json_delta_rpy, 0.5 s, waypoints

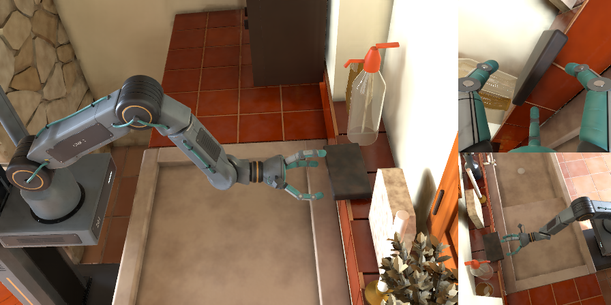R 824 8 1046, 100 3 -10, -10 0 -100, 117, tips 0 -72 147, 55 32 147, -55 32 147. Camera 719 -828 2044, -10 68 -73, 99 3 -11

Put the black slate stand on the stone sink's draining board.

{"arm": {"position": {"x": 0.5, "y": 0.2, "z": -9.8}, "rotation": {"roll": 0.0, "pitch": -1.4, "yaw": 0.0}, "grip": 0.56, "thumb": {"thumb_x": 0.0, "thumb_y": 18.3, "thumb_z": 0.0}, "index": {"index_x": -18.6, "index_y": -11.1, "index_z": 0.0}, "middle": {"middle_x": 18.7, "middle_y": -11.1, "middle_z": 0.0}}}
